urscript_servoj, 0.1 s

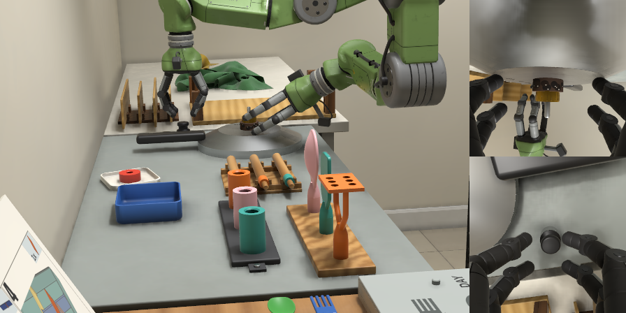R joints -13 18 39 42 138 122 139, 589 -84 871, 1 0 -100, 98 21 1, 32, tips 19 -24 147, 18 24 147, -18 24 146, -18 -24 146. L joints -66 -23 8 109 103 80 138, 390 -33 867, 86 -7 -51, 8 100 -1, 98, tips 18 57 147, 18 -57 147, -18 -57 147, -18 57 147. Torso joints 746. Base. Camera -9 1637 1236, 26 -93 -26, -97 -26 -4
servoj([-0.2185, 0.3138, 0.6808, 0.7281, 2.4123, 2.1211, 2.4241]) # right
rq_move(190) # right
set_thumb([0.019, -0.024, 0.147]) # right
set_index([0.018, 0.024, 0.147]) # right
set_middle([-0.018, 0.024, 0.146]) # right
set_ring([-0.018, -0.024, 0.146]) # right
servoj([-1.1506, -0.4053, 0.1463, 1.9106, 1.7954, 1.4045, 2.4013]) # left
rq_move(57) # left
set_thumb([0.018, 0.057, 0.147]) # left
set_index([0.018, -0.057, 0.147]) # left
set_middle([-0.018, -0.057, 0.147]) # left
set_ring([-0.018, 0.057, 0.147]) # left
set_torso([0.746])
set_base([0.000, 0.000, 0.0000])

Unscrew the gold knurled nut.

servoj([-0.2595, 0.1424, 0.8389, 0.8298, 2.3115, 2.2826, 2.4177]) # right
set_thumb([0.018, -0.025, 0.147]) # right
set_ring([-0.018, -0.025, 0.147]) # right
servoj([-1.1406, -0.4022, 0.1328, 1.8892, 1.8135, 1.3888, 2.4164]) # left
rq_move(54) # left
set_thumb([0.022, 0.057, 0.148]) # left
set_index([0.018, -0.058, 0.147]) # left
set_torso([0.745])
set_base([0.000, 0.000, 0.0001])
